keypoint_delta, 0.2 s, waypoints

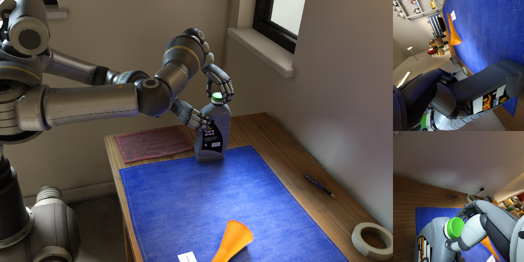R 99 539 1051, 1 100 0, 90 -1 -43, 49, tips 13 8 104, 18 70 105, 4 70 105, -10 70 102, -23 72 92. L 51 635 1039, 88 42 23, -26 0 97, 51, tips 12 -12 104, 17 -75 105, 4 -75 105, -11 -76 102, -24 -74 91. Camera 787, 3 54 84, 100 -5 0

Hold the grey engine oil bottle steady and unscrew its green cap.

R503498501508500496491500505t500504500i499496500m500496500r500496500l500496500 L500502500504500485496500515t503481497i501507500m501505500r500503500l500502500
